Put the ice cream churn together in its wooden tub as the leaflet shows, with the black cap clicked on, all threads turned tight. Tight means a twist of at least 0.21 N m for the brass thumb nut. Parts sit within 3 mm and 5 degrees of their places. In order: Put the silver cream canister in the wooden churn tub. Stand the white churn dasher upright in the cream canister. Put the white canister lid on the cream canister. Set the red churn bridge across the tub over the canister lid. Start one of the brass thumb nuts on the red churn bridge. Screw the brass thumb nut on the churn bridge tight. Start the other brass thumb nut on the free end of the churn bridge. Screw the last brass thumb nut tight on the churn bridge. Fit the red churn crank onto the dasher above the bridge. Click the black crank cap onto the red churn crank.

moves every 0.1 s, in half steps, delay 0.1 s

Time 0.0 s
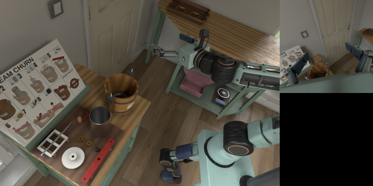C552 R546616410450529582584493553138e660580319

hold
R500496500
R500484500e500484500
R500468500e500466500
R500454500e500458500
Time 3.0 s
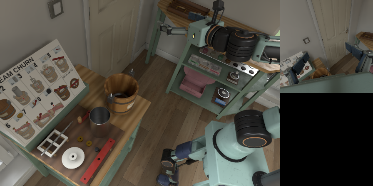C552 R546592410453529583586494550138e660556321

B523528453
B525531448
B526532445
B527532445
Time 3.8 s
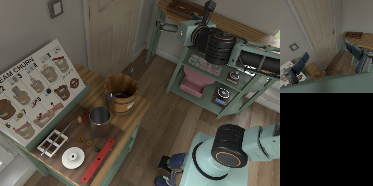C552 R548592412480529594597493523138e632556293

B510512479
B504505490
hold
hold
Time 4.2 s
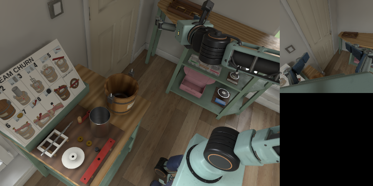C552 R549593412486529594598493517138e624556288

hold
hold
hold
hold
R489516491488506522500
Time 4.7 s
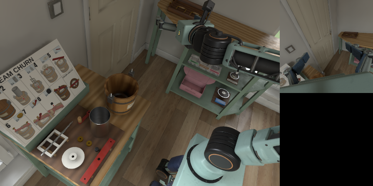C552 R549592412485529594598493517138e624556288

R475536482478512546500
R464550477467518564500
R458558474459524575500
R455562471454528580500
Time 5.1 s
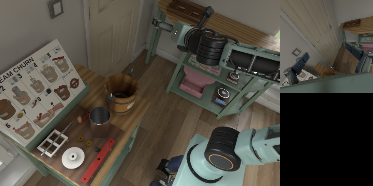C552 R544599409483538591596525508138e623555290

R457562469453532575497
R457562469452536574500
R457562469452540571496e480490525
R455562471449542568500e481490532
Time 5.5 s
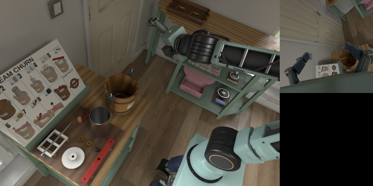C552 R535613402476555580564571470135e618553293

R457562469448544564500e478490532
R458562471448548561500e475490532
R455562468446552560500e471490533
R457562469445554555497e467492532
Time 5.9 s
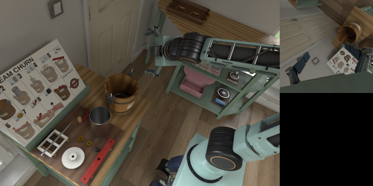C552 R525627396470570565507570429134e613551300

R457562469442556552500e464492532
R457560469442556547500e458492532
R457560469442558544500e454492530
R455562468441562540500
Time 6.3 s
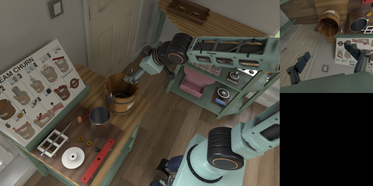C552 R516640389465581548451528417131e605549307

R457562466440562535500
R457560466438562531497
R458560468437566530500
R457558469437566524500
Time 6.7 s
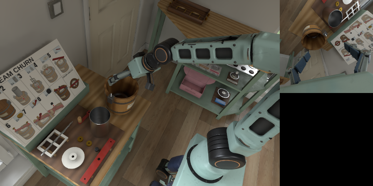C552 R506654382459587528416477450131e590548312

R455560468436566520500
R455560468435566515500
R457558469435566510500
R457558466433566506500
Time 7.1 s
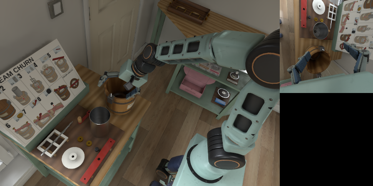C552 R496667376455589507412454514128e571551316

R457560466433566503497
R460558469435564498500
R462554472438558496500
R471538481455542496500
